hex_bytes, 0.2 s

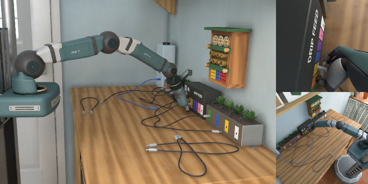R 275 442 1666, 48 50 72, 4 81 -58, 1, tips 16 37 106, 18 61 109, 6 45 63. Base. Camera 479, 0 22 97, 100 -2 0

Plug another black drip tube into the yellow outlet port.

800800800800800800D907F27568037E488F7FD8007F381D7FC800800
